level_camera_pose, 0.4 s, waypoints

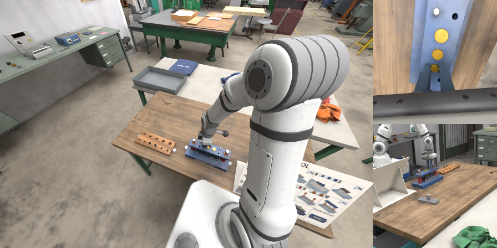R 108 648 354, 0 100 -1, -13 -1 -99, 14. Base. Camera 766, 0 79 62, 100 0 0
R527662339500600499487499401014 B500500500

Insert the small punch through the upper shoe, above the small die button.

R527662339500600499487499401025
